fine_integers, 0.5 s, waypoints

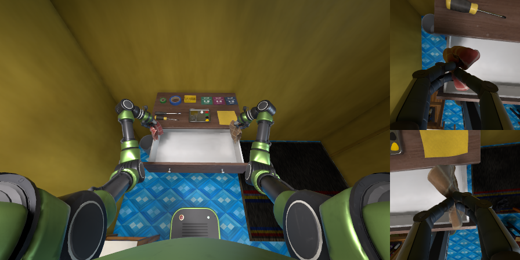R 648 -307 322, 22 0 -98, -1 -100 0, 0, tips 0 -9 146, 12 4 148, -12 8 147. L 655 303 323, 22 0 -97, -1 -100 -1, 0, tips 0 6 143, 12 -7 145, -12 -9 145. Base. Head 0 54. Camera 108 0 1035, 58 0 -81, 0 -100 0
64766,-30658,32228,31190,-157,3464,0,0,-943,14646,1152,399,14756,-1151,776,14684,65536,30295,32292,-31172,131,-3510,0,0,632,14265,1151,-730,14472,-1151,-861,14469,0,0,0,-8,9479

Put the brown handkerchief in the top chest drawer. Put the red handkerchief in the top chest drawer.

64818,-30675,19045,31192,-157,3455,0,0,521,14001,1151,-718,14258,-1152,-133,14315,65563,30315,19056,-31169,133,-3512,0,0,242,14081,1152,-334,14291,-1152,-580,14340,-7,-9,-1,-8,9488
